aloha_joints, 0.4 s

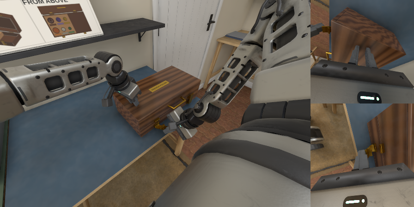R joints -44 120 -17 142 -20 -32 -135, 287 -272 51, 49 26 -83, 86 -1 50, 0. L joints 94 -18 -105 56 104 -60 -4, 441 -218 142, 7 -31 -95, 97 23 0, 19. Torso joints 423. Base. Head -40 45. Camera 99 -50 499, 54 -46 -70, -64 -77 0
[1.641, -0.320, -1.833, 0.982, 1.812, -1.053, -0.072, 0.18, -0.775, 2.092, -0.300, 2.471, -0.354, -0.560, -2.363, 0.00, 0.423, 0.000, 0.000, 0.000, -0.698, 0.786]

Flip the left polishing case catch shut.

[1.603, -0.342, -1.853, 0.943, 1.806, -1.041, -0.094, 0.18, -0.713, 2.128, -0.322, 2.478, -0.335, -0.526, -2.338, 0.00, 0.422, 0.000, 0.000, 0.000, -0.698, 0.786]
